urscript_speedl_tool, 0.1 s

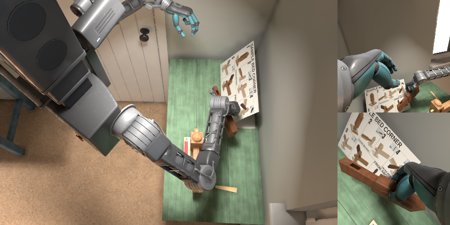R 235 1456 569, -17 99 -2, 94 17 30, 26, tips 15 26 124, 24 66 125, 6 66 125, -10 42 56. L 36 1062 775, 28 76 -59, -92 39 7, 27, tips 15 -26 124, 24 -67 125, 6 -68 125, -10 -40 66. Base. Camera 2442, -4 93 37, 100 4 0

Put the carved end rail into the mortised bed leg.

speedl(in_tool([-0.178, 0.026, -0.062, 0.09, -0.04, -0.70]), a=5) # right
rq_move(225) # right
set_thumb([0.000, 0.000, 0.000]) # right
set_index([0.000, 0.000, 0.000]) # right
set_middle([0.000, 0.000, 0.000]) # right
set_ring([0.000, 0.000, 0.000]) # right
speedl(in_tool([0.000, 0.000, 0.000, 0.00, 0.00, 0.00]), a=5) # left
rq_move(185) # left
set_thumb([0.000, 0.000, 0.000]) # left
set_index([0.000, 0.000, 0.000]) # left
set_middle([0.000, 0.000, 0.000]) # left
set_ring([0.000, 0.000, 0.000]) # left
set_base([0.000, 0.000, 0.00])
